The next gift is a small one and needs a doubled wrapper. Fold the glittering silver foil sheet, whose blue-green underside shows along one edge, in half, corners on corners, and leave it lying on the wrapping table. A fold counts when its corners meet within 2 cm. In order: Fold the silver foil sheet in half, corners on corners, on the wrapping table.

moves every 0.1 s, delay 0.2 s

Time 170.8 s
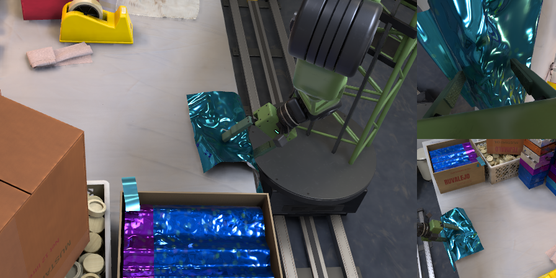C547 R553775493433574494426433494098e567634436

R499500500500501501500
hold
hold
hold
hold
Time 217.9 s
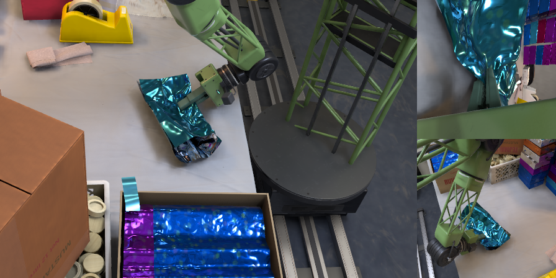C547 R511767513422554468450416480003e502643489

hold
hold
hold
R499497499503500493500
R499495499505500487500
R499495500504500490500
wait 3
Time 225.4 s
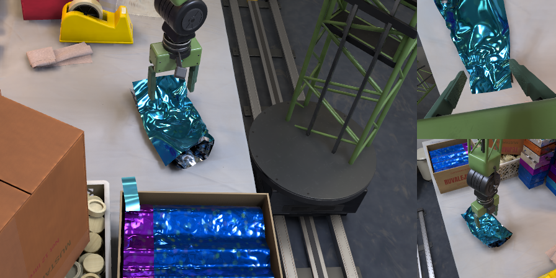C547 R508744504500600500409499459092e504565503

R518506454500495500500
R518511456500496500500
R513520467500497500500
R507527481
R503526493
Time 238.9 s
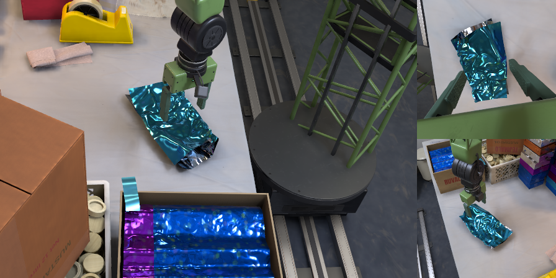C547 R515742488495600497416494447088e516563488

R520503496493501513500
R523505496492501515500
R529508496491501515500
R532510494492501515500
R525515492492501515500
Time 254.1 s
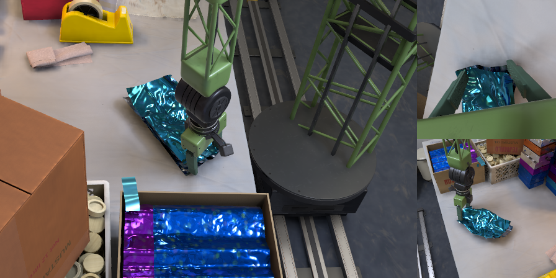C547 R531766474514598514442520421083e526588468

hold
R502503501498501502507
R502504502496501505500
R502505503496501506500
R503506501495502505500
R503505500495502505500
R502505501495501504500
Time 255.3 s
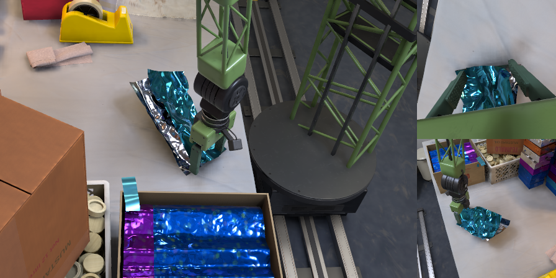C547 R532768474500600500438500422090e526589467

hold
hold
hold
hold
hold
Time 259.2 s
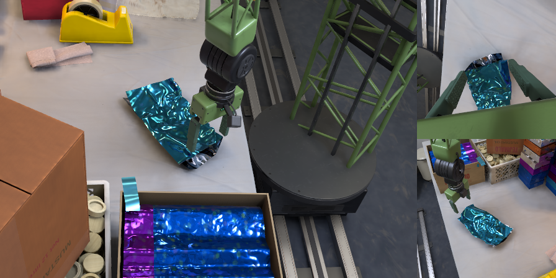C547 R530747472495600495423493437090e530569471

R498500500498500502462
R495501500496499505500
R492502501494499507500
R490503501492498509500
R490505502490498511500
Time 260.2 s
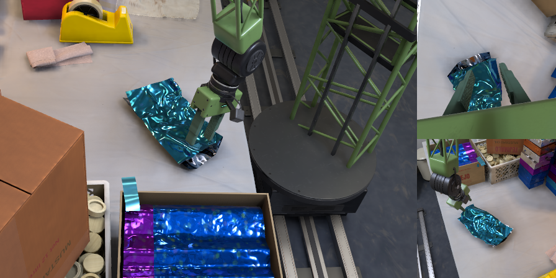C547 R525751472474593474430463438052e525578472

R501516499
R501516499
R501515499
R502514499
R502513499
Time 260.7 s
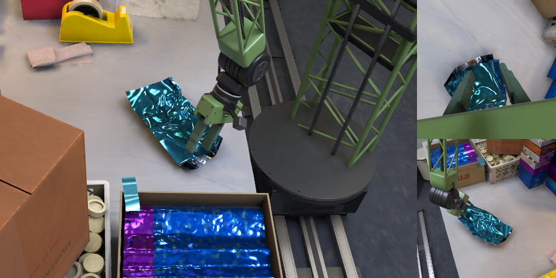C547 R525760472467588467434453441052e523594468

R502512499
hold
R500502500
hold
hold
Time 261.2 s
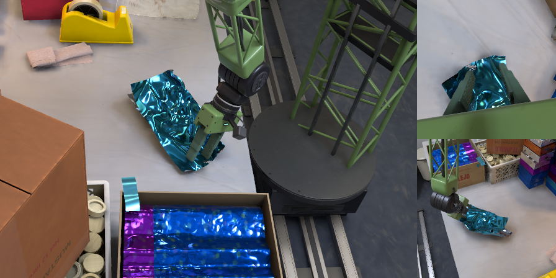C547 R526765472467588467434453441052e524599467

hold
hold
hold
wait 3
R500504500505500495492
R501507500510500489500
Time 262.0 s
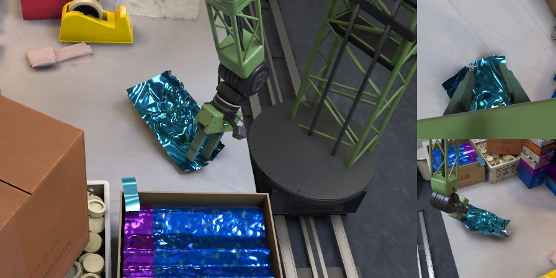C547 R526765472467588467434453441052e524598467

R500508500512500487500
R501507501512500487500
R501506500511500488500
R501505500510500489500
R501504501509500491500
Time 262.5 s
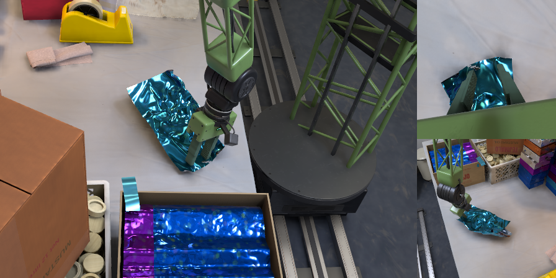C547 R526768472482597482428475435043e524593468

R501504501507500492500
R501503500506500494500
R500502500505500496500
hold
R500501500500500499500
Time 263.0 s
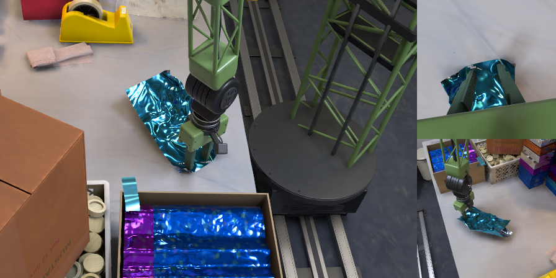C547 R526770472498600498426497433044e524591469

hold
hold
hold
hold
hold
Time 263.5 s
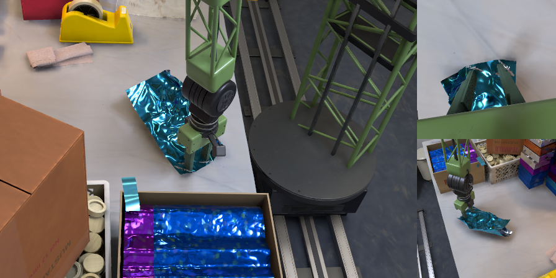C547 R526770472500600500426500433044e524591469

hold
hold
hold
R500502500500500500495
hold
R500503500
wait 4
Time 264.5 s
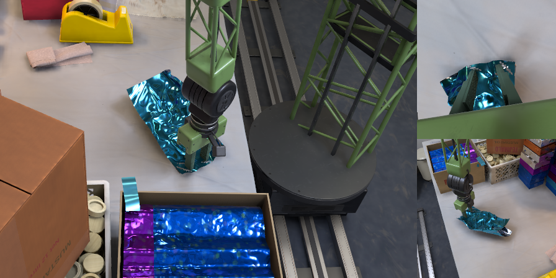C547 R526770472500600500426500433038e523591469

hold
R500502500500500500496
hold
hold
R500502500
hold
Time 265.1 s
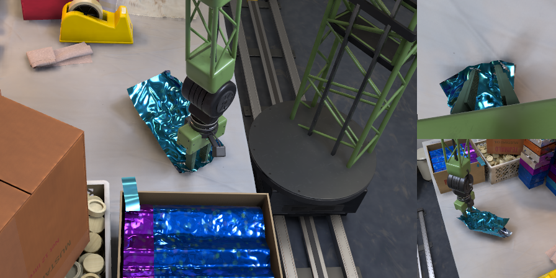C547 R526770472500600500426500433034e523591469

hold
hold
hold
hold
hold
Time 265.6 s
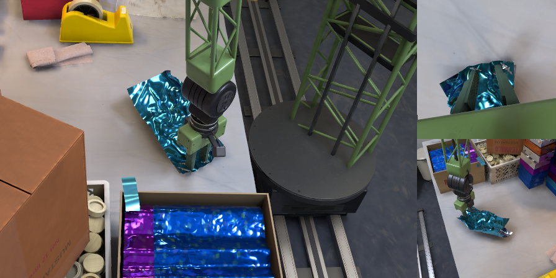C547 R526770472500600500426500433034e523591469

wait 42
R500502500500500500495
hold
R500502500
hold
hold
hold
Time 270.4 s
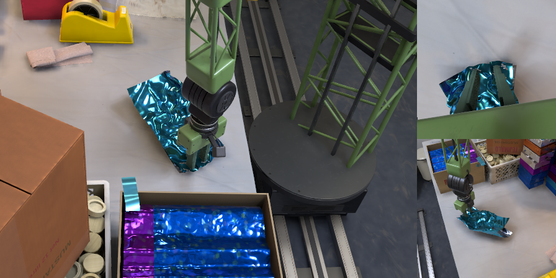C547 R526771472500600500426500433029e523592469

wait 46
R500502500500500500495
R500503500
hold
hold
hold
hold
hold
hold
hold
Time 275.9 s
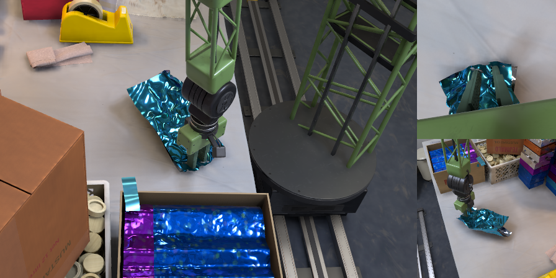C547 R526771472500600500426500433024e523592469

hold
R500502500500500500495
hold
R500503500
hold
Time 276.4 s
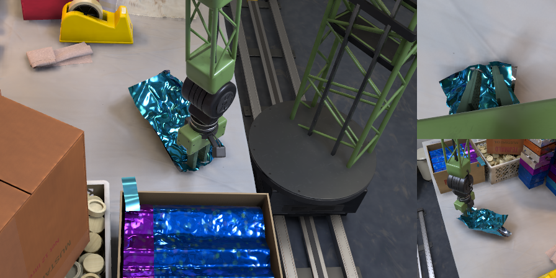C547 R526771472500600500426500433024e523592469

hold
hold
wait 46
R500495500
R500488500
R499483500
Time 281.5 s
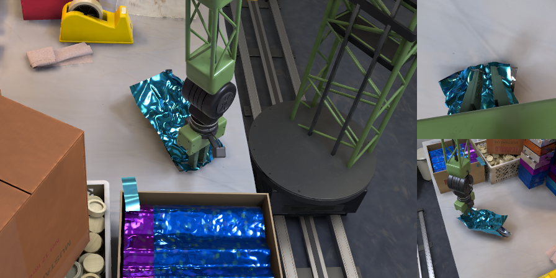C547 R526771472500600500426500433019e524591469

R499481501
R499481501
R500481501499500501500
R500481501496500504500
R501481502493500507500
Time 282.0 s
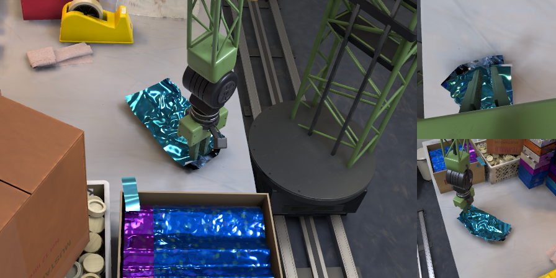C547 R526762472500600500426500433019e525582471

R503482503492500508500
R503483502492500508500
R504485502493500508500
R504488503495500506500
R502493502497500503500
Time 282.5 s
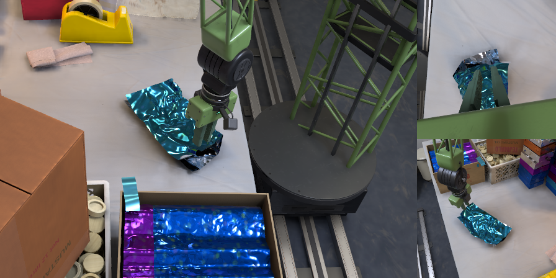C547 R527753473489599488427484434019e526575472

hold
hold
hold
hold
R502500507498501503517
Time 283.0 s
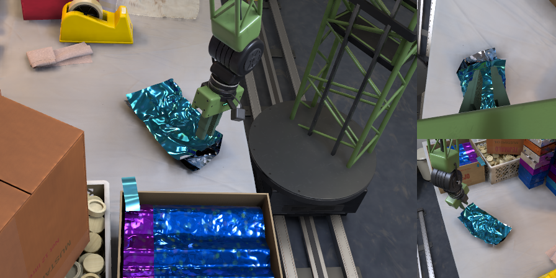C547 R528749474484597483428476435019e527573472

R503500515495501507500
R504501524493502510500
R505502529491503512500
R506502531490503513500
R505502530490503514500
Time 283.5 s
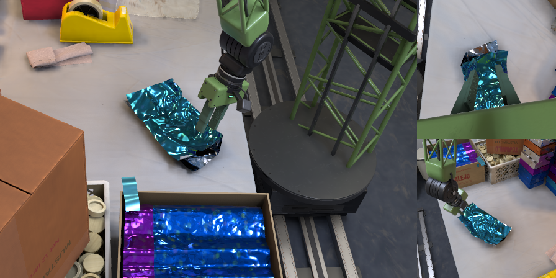C547 R529749482473593476430463439036e524578473

R504504528489503515500
R504507526489503515500
R504513524490502514500
R503519522492502512500
R502523518492502511500
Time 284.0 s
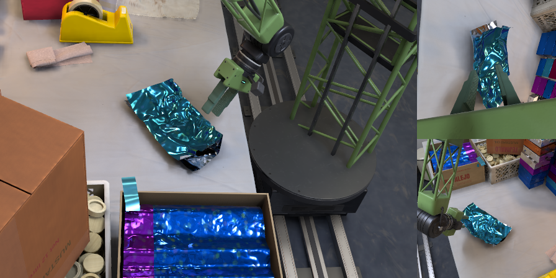C547 R531751497450577460439436453036e515606474

R499523511493502510500
R496520505495501508500
R492513498497501505500
R488506495
R488502493
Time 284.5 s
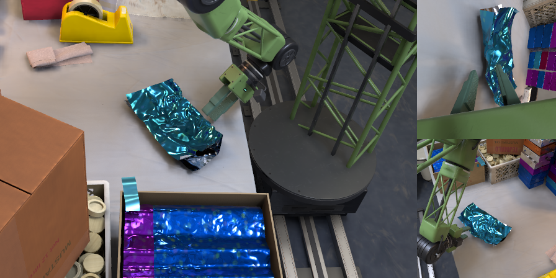C547 R530762503437562453450422463036e511639478

R488501493
R490500492
R492500494
R495500496
R498500499
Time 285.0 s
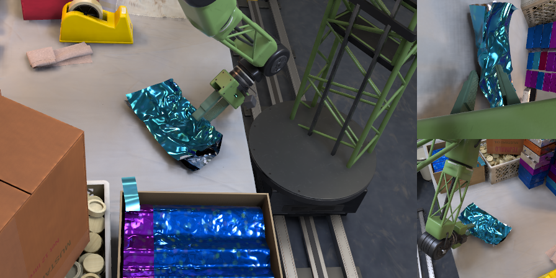C547 R524763499436561453451421464036e509637479

hold
hold
hold
hold
hold
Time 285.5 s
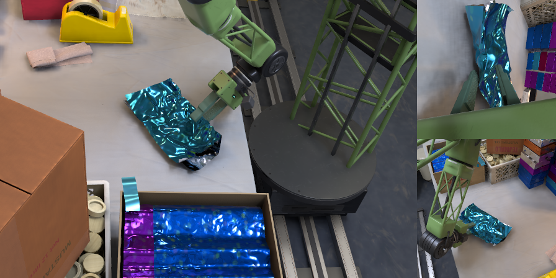C547 R523763499436561453451421464036e509635479

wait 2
R498501499500500500464
R497502498
R497502498
R498501498
hold
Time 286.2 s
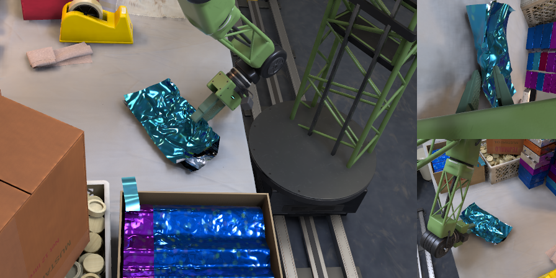C547 R523764498436561453451421464019e509635479

hold
hold
hold
hold
hold
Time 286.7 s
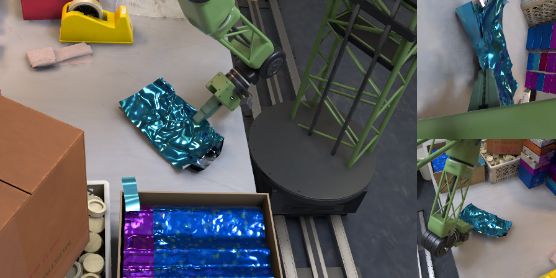C547 R522764498436561453451421464002e509635479

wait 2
R499492499502500497500
R498484498504500494500
R495476497506500491500
R493472497507500489500
R492469497508500488500
R492468496509500487500
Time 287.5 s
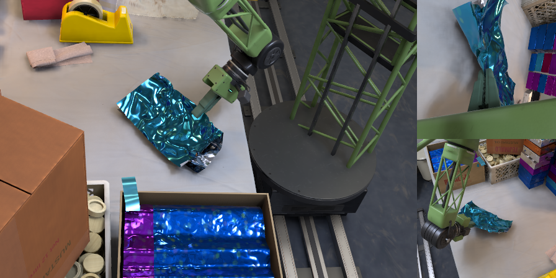C547 R521756497442570458444428458002e508621479

R490469495509499488500
R488468495511494489500
R487468495512490490500
R486469495513489491500
R486473495513489492500
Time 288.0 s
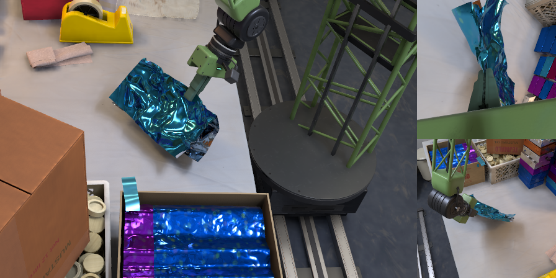C547 R516740494460586470434450444002e510580487

R488480497511488493500
R491488499509486495500
R492495499508484498500
R494498499506482501500
R495498499505482502500
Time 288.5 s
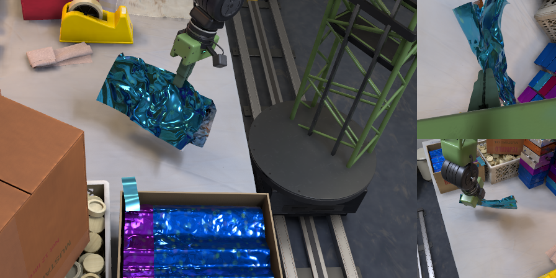C547 R509729493476595481446470421002e515554496

R495498500504482502500
R496498500504482502500
R496499500505482502500
R496499500505482502500
R496499500505482501500
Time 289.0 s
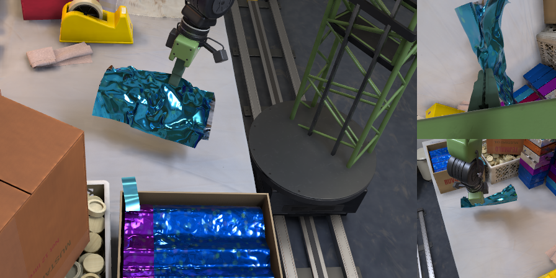C547 R507728492479596482477477405002e514552498

R496499501505482501500
R496499501505482502500
R496499500504482502500
R496499500504482502500
R496499501505482502500
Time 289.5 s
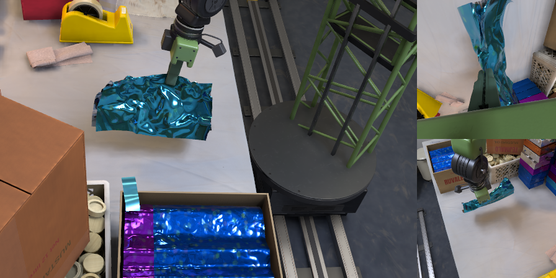C547 R505727492481597484511486402002e514550500

R496499500505482502500
R496500500505482501500
R497500501505482501500
R496500500505482502500
R496500500505483502500
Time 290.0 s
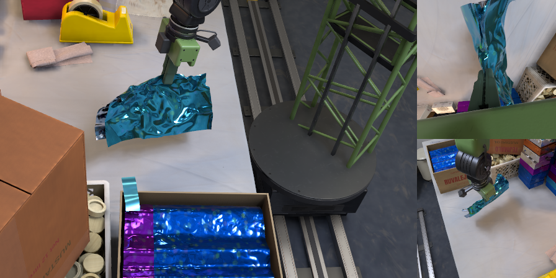C547 R503727492483598486543495410002e513549501

R496500500504483503500
R496500500503482504500
R496500500503482505500
R495500500503482505500
R495500501503482505500
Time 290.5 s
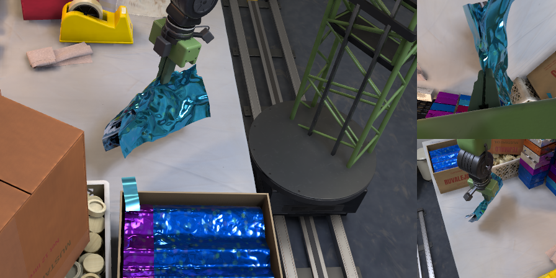C547 R500727492482597487571504429002e513549501

R495500501503482505500
R496500500504483505500
R496500500504483505500
R496500500503482505500
R495500500503482505500
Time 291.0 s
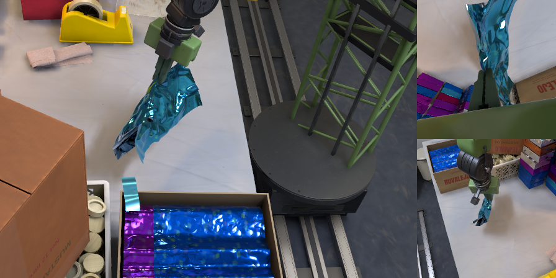C547 R498727492477596487589515456002e513550501

R496500500503482505500
R496500500503482505500
R496500500503482505500
R496500500503483505500
R496500500504483505500
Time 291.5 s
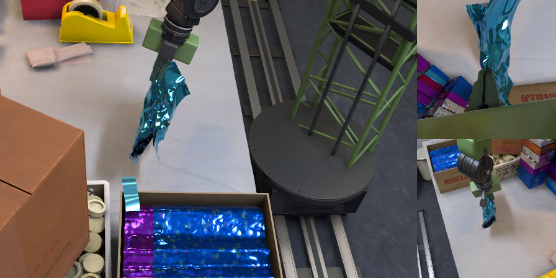C547 R496727492473595483596526489002e512551502

R496500501504482505500
R496501501503482505500
R496501500502483505500
R496500500501485507500
R496499500500487510500
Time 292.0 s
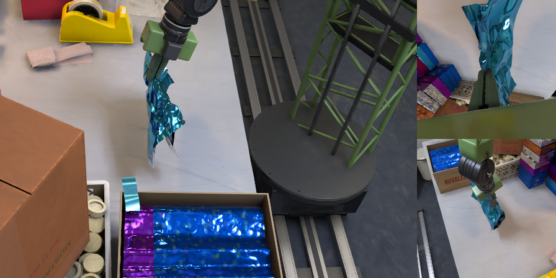C547 R494727493470593479591534522002e510552503

R495500499497490514500
R494501498494493516500
R495502499493494517500
R495501499494493517500
R496501499494493517500
